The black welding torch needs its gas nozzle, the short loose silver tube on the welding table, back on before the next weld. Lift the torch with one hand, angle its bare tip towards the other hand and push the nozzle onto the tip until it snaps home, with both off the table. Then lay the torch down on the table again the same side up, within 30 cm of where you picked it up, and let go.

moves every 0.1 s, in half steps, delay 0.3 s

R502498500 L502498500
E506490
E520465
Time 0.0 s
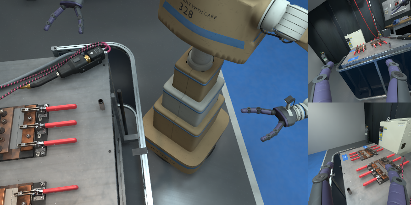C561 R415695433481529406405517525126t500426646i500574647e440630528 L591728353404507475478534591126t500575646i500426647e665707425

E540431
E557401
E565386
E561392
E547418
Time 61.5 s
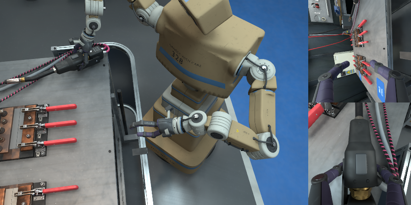C561 R405780460456585470446502584065t500458646i500539647e444681521 L485740350407537503537593499050t500534646i500467647e598736336

R505506503 L504496502
R505504503
R505502503
R504500505
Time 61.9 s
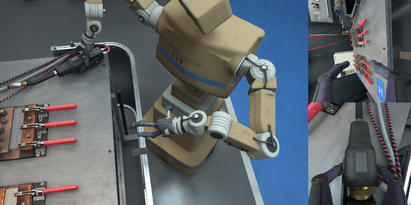C561 R406783460456585471447502585065t500458646i500539647e442684520 L485740350407537503537593499050t500534646i500467647e598736336

R504500505
hold
hold
hold
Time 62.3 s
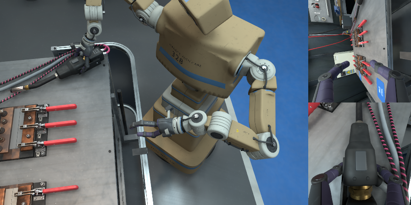C561 R406786460456585471447501585065t500458646i500539647e440686519 L485740350407537503537593499050t500534646i500467647e598736336

hold
R502500501t500527494i500459486
Rt500508499i500487498
Rt500499500i500501500
Rt500497500i500503500
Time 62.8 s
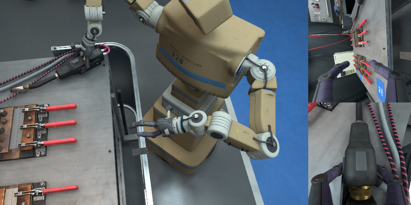C561 R406787460456585471447501585065t500458646i500539647e439686519 L485740350407537503537593499050t500534646i500467647e598736336

R504498502t500495500i500506500
Rt500489500i500513500
Ri500511500
Rt500495500i500507499
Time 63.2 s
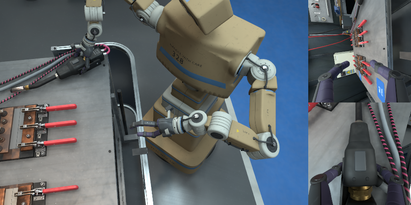C561 R406787460456585471447501585069t500455645i500541647e439687519 L485740350407537503537593499050t500534646i500467647e598736336

Rt500501500
hold
R502492501
R504474502
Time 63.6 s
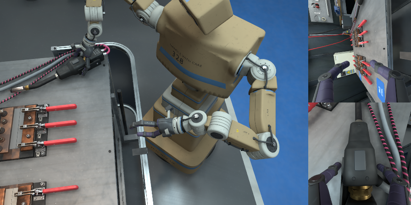C561 R406787460456585471447501585090t500446646i500552647e439687519 L485740350407537503537593499050t500534646i500467647e598736336

R507454504
R512432506
R516418508
R520412513e558468536
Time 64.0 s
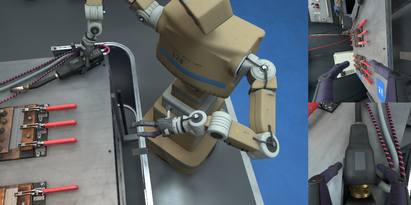C561 R406784460456585471447501585088t500448646i500552646e440686520 L485740350407537503537593499050t500534646i500467647e598736336

R521418515e550492548
R520428515e537504542
R517442511e526504529
R514456507e511508522
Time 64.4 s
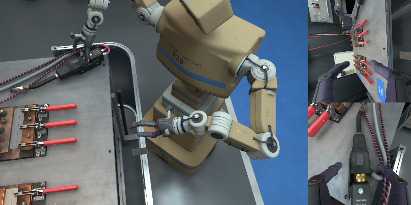C561 R409768462455585471447501585088t500448646i500552646e451677525 L485740350407537503537593499050t500534646i500467647e598736336

R512466506e503510515
Re499506506
R504492502
hold
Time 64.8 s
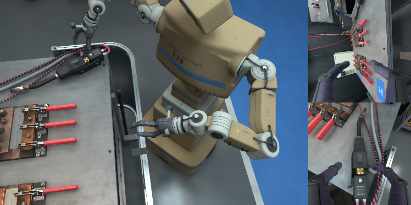C561 R412758464455585471447501585088t500448646i500552646e458678533 L485740350407537503537593499050t500534646i500467647e598736336

hold
hold
hold
hold
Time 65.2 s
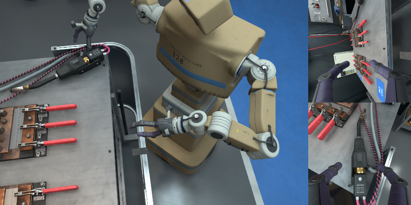C561 R412756464456585471447501585088t500448646i500552646e458679534 L485740350407537503537593499050t500534646i500467647e598736336

hold
hold
hold
hold
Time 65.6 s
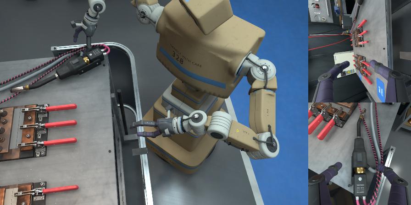C561 R412756464456585471447501585088t500448646i500552646e458679534 L485740350407537503537593499050t500534646i500467647e598736336

done
